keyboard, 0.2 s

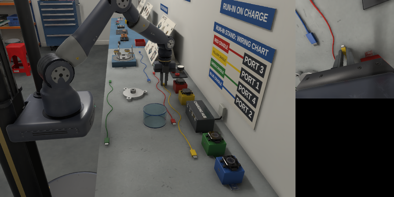R 87 516 1135, -1 100 0, 99 1 11, 12. Base. Camera 1379, 0 47 88, 100 0 0

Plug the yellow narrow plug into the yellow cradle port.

> r24 s2 e4 x12
